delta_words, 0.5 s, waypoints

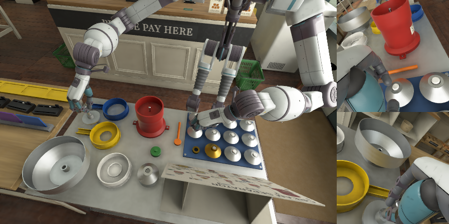R -378 609 524, -1 100 0, -50 -1 -87, 4, tips 22 46 153, 31 68 153, 5 73 155. L 183 647 448, -2 98 17, 99 0 14, 17, tips 24 -32 133, 26 -85 135, 8 -54 93. Camera 712, 2 77 64, 100 -3 0

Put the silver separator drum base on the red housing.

R right 86 up 80 near 5 ccw 12 close 4t501523491i499488495m501488494 L right 0 open 1t500500500i500500500m501500500
